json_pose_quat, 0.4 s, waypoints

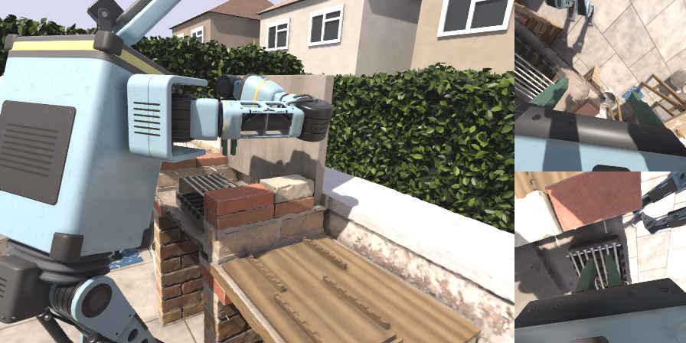R 349 -215 296, 0 -1 -100, -82 57 0, 19. L 342 308 400, 0 0 -100, 0 100 0, 110. Base. Camera -538 -707 506, 89 39 -26, 41 -91 5
{"right": {"position": [0.349, -0.215, 0.296], "rotation": [0.004, 0.465, -0.885, 0.003], "gripper": 0.019}, "left": {"position": [0.342, 0.308, 0.400], "rotation": [0.001, 0.001, -1.000, 0.001], "gripper": 0.110}, "base": [0.000, 0.000, 0.000]}

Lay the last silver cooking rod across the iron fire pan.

{"right": {"position": [0.312, -0.304, 0.301], "rotation": [0.008, 0.465, -0.885, 0.003]}, "left": {"rotation": [0.001, 0.001, -1.000, 0.000]}}
